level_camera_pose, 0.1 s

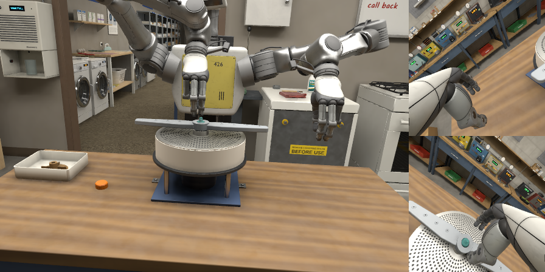R -9 187 829, 0 100 0, -6 0 -100, 61, tips 12 12 134, 26 89 135, 7 89 135, -11 44 71. L 317 229 784, 0 100 0, 6 0 100, 58, tips 13 -14 134, 25 -88 136, 7 -88 136, -11 -43 71. Base. Camera 1245, 1 31 95, 100 -4 0
R498547457500600500494500400061t500500500i500500500m500500500r500500500 L579557446500600500506500600058t500500500i500500500m500500500r500500500 B500500500

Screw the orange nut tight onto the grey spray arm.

R489544456500600500494500400061i501500500 L579557446500600500506500600057r500500499
